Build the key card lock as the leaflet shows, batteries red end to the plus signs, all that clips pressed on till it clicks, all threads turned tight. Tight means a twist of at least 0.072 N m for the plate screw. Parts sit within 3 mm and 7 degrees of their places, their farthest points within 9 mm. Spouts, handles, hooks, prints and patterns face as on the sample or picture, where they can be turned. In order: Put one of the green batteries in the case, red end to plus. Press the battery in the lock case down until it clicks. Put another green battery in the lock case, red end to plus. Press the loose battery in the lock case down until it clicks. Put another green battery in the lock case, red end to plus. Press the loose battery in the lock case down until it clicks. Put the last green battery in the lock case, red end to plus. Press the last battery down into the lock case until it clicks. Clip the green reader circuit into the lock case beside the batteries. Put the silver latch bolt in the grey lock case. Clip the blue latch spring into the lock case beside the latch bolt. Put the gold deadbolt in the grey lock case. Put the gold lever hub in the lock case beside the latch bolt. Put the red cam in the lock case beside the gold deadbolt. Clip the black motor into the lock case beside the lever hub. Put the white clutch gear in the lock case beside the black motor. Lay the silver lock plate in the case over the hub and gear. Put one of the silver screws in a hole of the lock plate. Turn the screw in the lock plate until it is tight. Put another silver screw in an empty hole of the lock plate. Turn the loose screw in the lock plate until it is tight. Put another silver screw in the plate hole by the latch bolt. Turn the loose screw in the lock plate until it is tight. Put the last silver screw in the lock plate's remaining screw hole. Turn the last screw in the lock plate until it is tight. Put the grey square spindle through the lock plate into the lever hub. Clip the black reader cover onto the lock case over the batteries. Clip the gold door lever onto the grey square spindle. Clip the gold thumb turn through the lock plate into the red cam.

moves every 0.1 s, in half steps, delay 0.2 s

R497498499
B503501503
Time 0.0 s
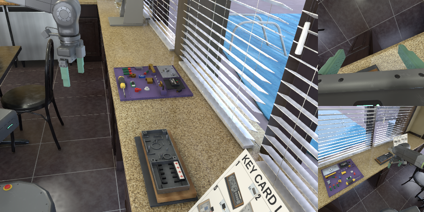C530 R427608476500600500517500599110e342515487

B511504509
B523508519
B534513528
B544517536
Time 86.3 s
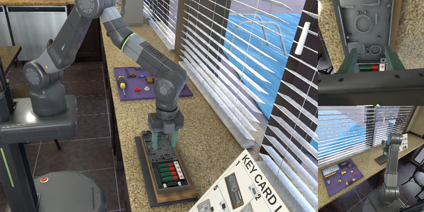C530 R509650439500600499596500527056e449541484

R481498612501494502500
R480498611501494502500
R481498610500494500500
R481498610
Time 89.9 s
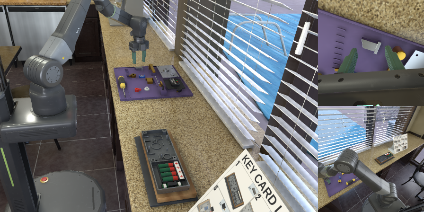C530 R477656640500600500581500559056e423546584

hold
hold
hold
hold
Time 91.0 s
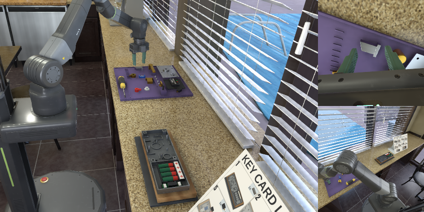C530 R477657640500600500580500560056e424547584

R499508498
R499518498
R499524498
R498524496
R498520496
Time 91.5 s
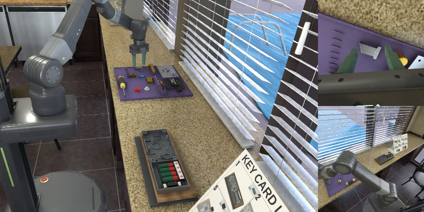C530 R477660640500600499580500560056e424548585

R499514498
hold
R499500498
hold
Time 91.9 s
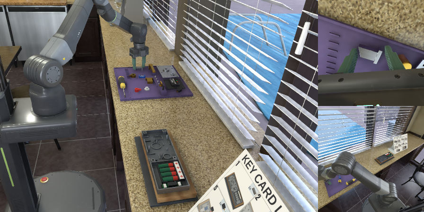C530 R477664640500600499580500560056e425550587

hold
R499498498501500502460
R499498498501500502460
R498498496502500499460
R496498497502500499460
R497498499500500500490
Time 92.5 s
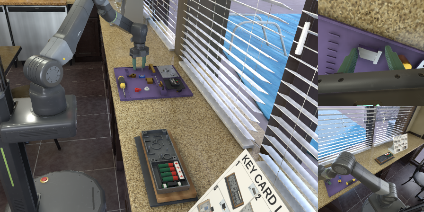C530 R477664640500600500580500560046e426550587

R500498500500500500490
R499498498500500500490
hold
hold
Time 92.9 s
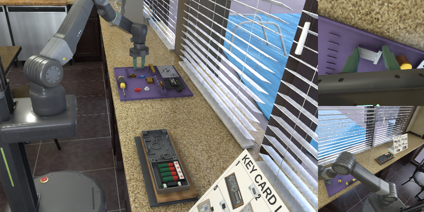C530 R477664640500600500580500560045e426550587

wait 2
R499482498
R498464496
R500450487
R501448472
R505454445
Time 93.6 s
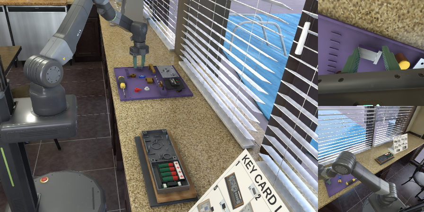C530 R477661640500600500580500560045e425548585

R506464418
R507478399
R507488390
R508496387
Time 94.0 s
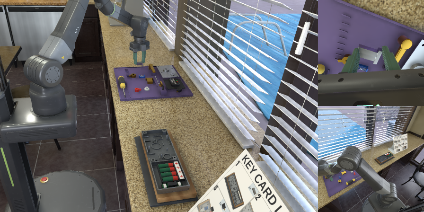C530 R478651626500600500580500560045e423537573

R509498389
R509498389
R508498387
R508496387
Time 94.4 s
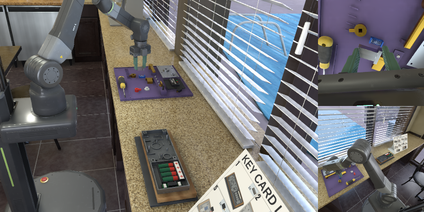C530 R481651603500600500580500560045e424530561

R509496389
R508498387
R508498387
R509498389
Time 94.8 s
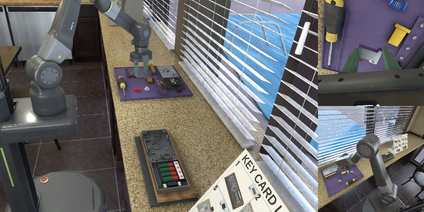C530 R483650579500600501580500560045e424526549

R507498390
R507498390
R509498389
R509498389
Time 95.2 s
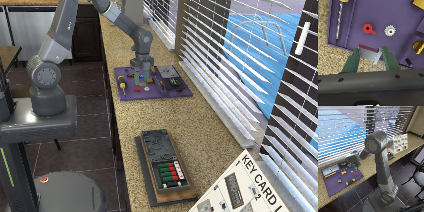C530 R485650555500600501580500560045e425523538

R509498389
R509498389
R509498389
R509498389
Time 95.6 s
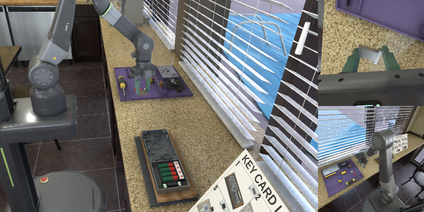C530 R487651531500600501580500560045e427522528

R510498391
R510498391
R509498389
R509498389
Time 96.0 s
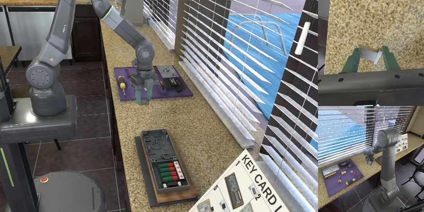C530 R489650510500600501580500560045e429522521

R510498391
R509498393
R509498398
R507500408
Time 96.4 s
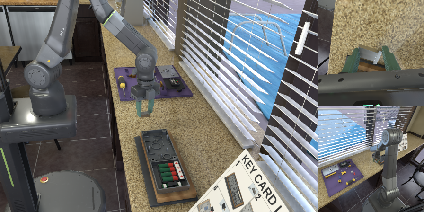C530 R492650483500600501580500560045e434525507

R505500420
R505500436
R503500451
R500506470
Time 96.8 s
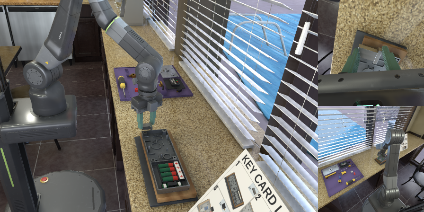C530 R494651464500600500580500560045e437528498

R500510487
hold
hold
hold
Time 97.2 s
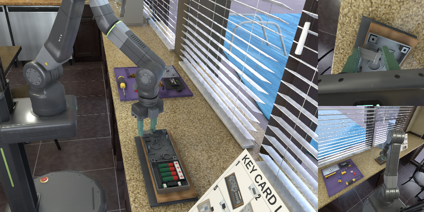C530 R494653458500600500580500560045e439530496

hold
hold
R497498506
hold
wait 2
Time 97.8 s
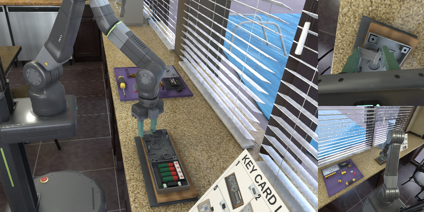C530 R494653458500600500580500560045e439530496

R496504502
R496510502
R498514501
R498516501
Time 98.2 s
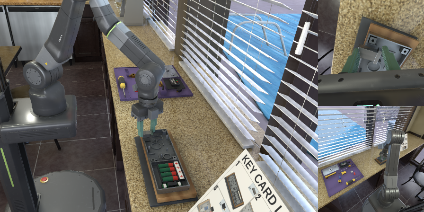C530 R494654458500600500580500560045e440530496

R496516502
R496512502
R498506501
hold
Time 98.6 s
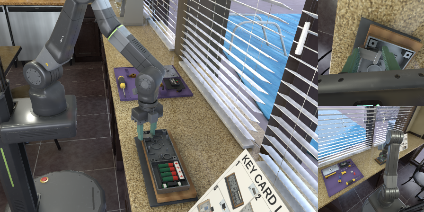C530 R494658458500600500580500560045e442532495

hold
R496500502499500498510
R496500502499500498505
hold
hold
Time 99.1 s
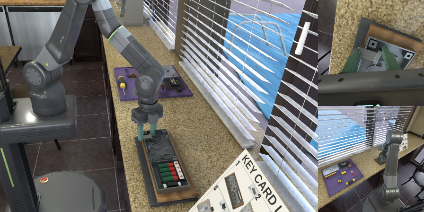C530 R494658458500600500580500560045e442532495

hold
hold
hold
hold
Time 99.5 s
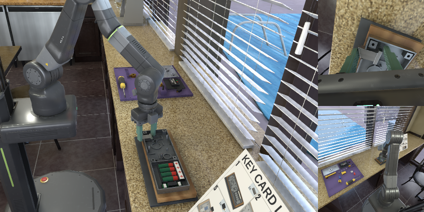C530 R494658458500600500580500560050e442532495

R498478501
R498460501
R499466503
hold
hold
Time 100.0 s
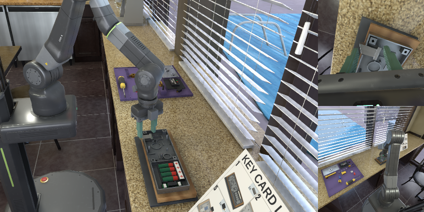C530 R494652458500600500580500560050e439530496

hold
R497496520500496500476
R496494543500492500500
R495496571500486500500
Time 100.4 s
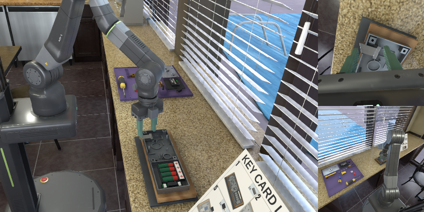C530 R494652460500600500580500561050e438529497

R493498590500482500500
R492498604500478500500
R491498611502476499500
R490498614502476499500
